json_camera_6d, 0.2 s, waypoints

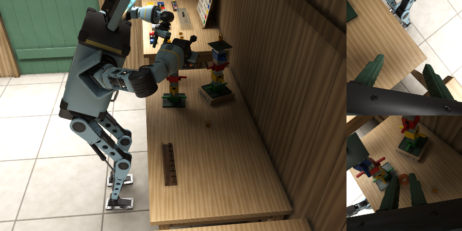R 92 -267 1704, 28 22 93, 91 25 -33, 19. L -99 -450 2208, -30 90 31, -69 -43 58, 72. Base. Camera 1968, -1 -79 -61
{"right": {"position": [0.092, -0.267, 1.704], "rotation": [0.305, -0.944, 0.129, 0.910, 0.249, -0.331], "gripper": 0.019}, "left": {"position": [-0.099, -0.450, 2.208], "rotation": [-0.654, 0.042, -0.755, -0.695, -0.428, 0.578], "gripper": 0.072}, "base": [0.000, 0.000, 0.000]}

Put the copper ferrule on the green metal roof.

{"right": {"position": [0.068, -0.305, 1.737], "rotation": [0.224, -0.963, 0.148, 0.952, 0.184, -0.244], "gripper": 0.001}, "left": {"position": [-0.099, -0.450, 2.208], "rotation": [-0.654, 0.042, -0.755, -0.695, -0.427, 0.578], "gripper": 0.072}, "base": [0.000, 0.000, 0.000]}
